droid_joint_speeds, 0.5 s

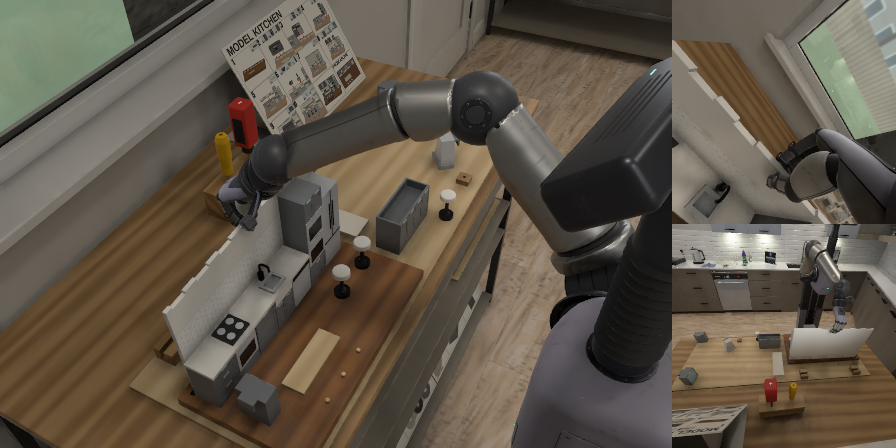R joints 135 11 21 78 -59 -35 45, 638 -134 248, -2 -11 -99, 100 -6 -2, 2, tips 11 29 104, 18 43 105, 2 44 105, -11 45 103. Torso joints 827. Base. Camera 104 464 993, 37 -62 -69, -88 -48 -4

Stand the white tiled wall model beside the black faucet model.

[-0.03, 0.13, 0.07, 0.03, 0.02, 0.09, -0.15, 1.00, 0.000, 0.000, 0.000, 0.000, 0.000, 0.000, 0.000, 0.000, 0.000, 0.000, 0.000, 0.000, 0.000, 0.000, 0.000, 0.000]
